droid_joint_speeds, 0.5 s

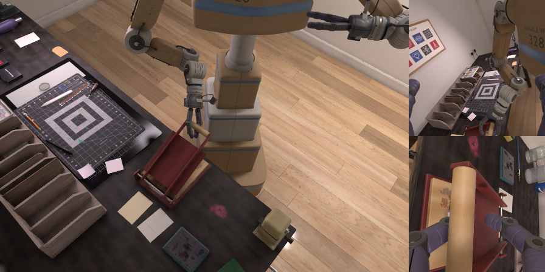R joints 16 31 -89 104 69 -52 53, 377 -211 142, 79 -3 -61, 53 -47 71, 17, tips 0 -18 146, 0 16 146. L joints 60 37 -23 100 -76 48 127, 327 99 597, -32 -94 -7, -87 32 -38, 126, tips 0 75 146, 0 -74 147. Torso joints 654. Camera 1055 -254 1101, -57 7 -82, 5 100 5

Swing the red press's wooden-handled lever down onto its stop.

[-0.12, -0.20, 0.00, -0.58, -0.27, 0.27, 0.43, 0.99, 0.000, 0.000, 0.000, 0.000, 0.000, 0.000, 0.00, 0.00, 0.00, 0.00, 0.00, 0.00, 0.00, 0.00, 0.000, 0.000, 0.000, 0.000, 0.000, 0.000, -0.001]
